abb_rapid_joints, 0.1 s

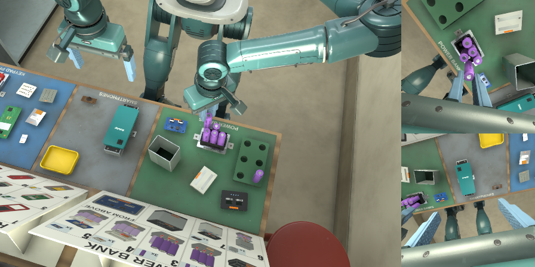R joints 97 31 -78 107 -79 103 -103, 406 -94 252, 0 0 -100, 0 -100 0, 110. L joints 107 39 -114 120 -85 72 -57, 376 133 114, 0 0 -100, 71 -71 0, 17. Torso joints 357. Base. Camera 774 196 815, -44 -8 -90, -26 97 4
T_ROB_R: MoveAbsJ [97.3,31.4,-78.1,106.8,-79.3,103.1,-102.8], vmax, fine, tool0;
T_ROB_R: g_MoveTo 110.0;
T_ROB_L: MoveAbsJ [106.8,38.5,-114.4,119.8,-85.0,71.7,-57.3], vmax, fine, tool0;
T_ROB_L: g_MoveTo 17.1;
Set_torso [357.3];
Set_base [0.0,0.0,0.0];

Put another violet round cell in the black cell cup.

T_ROB_L: MoveAbsJ [105.4,38.7,-115.3,119.5,-87.0,70.7,-57.3], vmax, fine, tool0;
T_ROB_L: g_MoveTo 9.6;
Set_base [-0.2,0.2,0.0];
